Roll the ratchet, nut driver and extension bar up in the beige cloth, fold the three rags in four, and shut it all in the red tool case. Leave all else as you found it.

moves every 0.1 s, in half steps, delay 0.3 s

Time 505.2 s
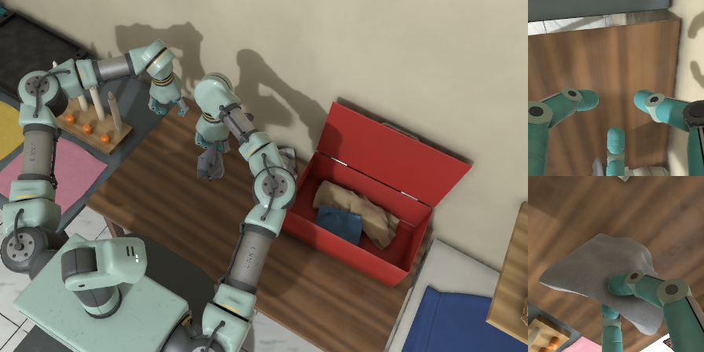C558 R492768432502600503469503405065t500394633i507497640m492499641e527718370 L459775471509598515509484598040t500528647i524486646m476486647e391721430

hold
hold
hold
hold
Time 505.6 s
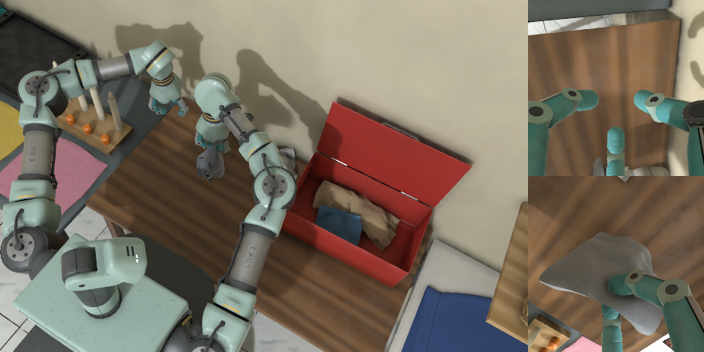C558 R492768432502600503469503405065t500394633i507497640m492499641e527718370 L459775471509598515509484598040t500528647i524486646m476486647e391721430

hold
hold
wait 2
R506490494502502499500
R514478492
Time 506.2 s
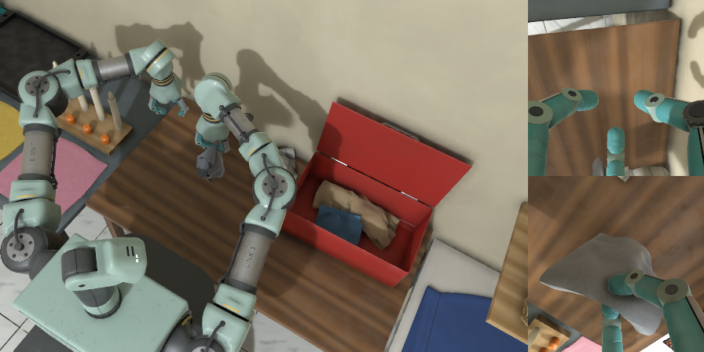C558 R492768432502600503469503405065t500394633i507497640m492499641e527718370 L459775471509598515509484598040t500528647i524486646m476486647e391721430

R527458486503504498500
R540442481506506499500
R553426476510508497500
R562418470510508497500t500501500
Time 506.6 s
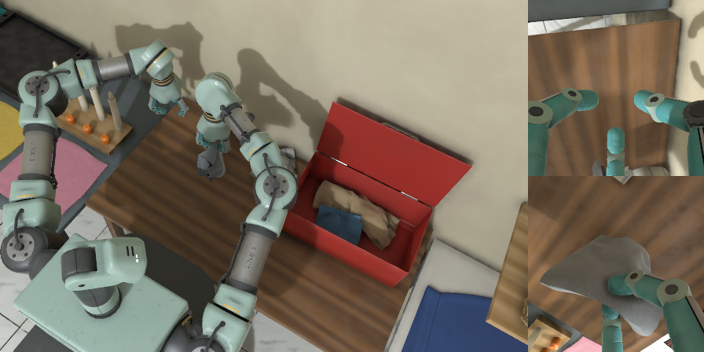C558 R494765432503600504468504405065t500394633i507497640m492499641e528716369 L459775471509598515509484598040t500528647i524486646m476486647e391721430

R571418467509508495500
R578426463507508496500
R586440461507508496500
R593450457505506497500
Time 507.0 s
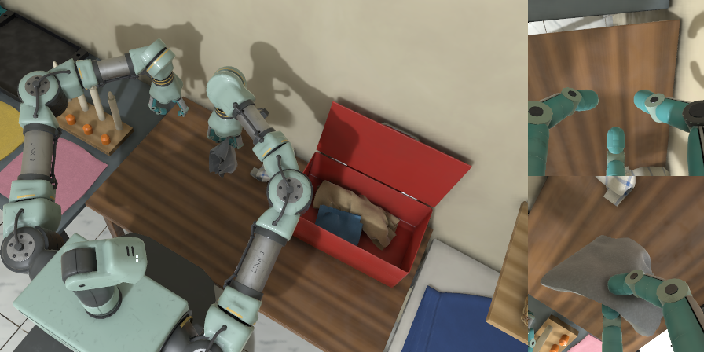C558 R504753428505599509464510407065t500395633i507497640m492499641e536708362 L459775471509598515509484598040t500528647i524486646m476486647e391721430

R598456454503506498500
R599460451504506500500
R600462450504506500500
R600466450504506500500
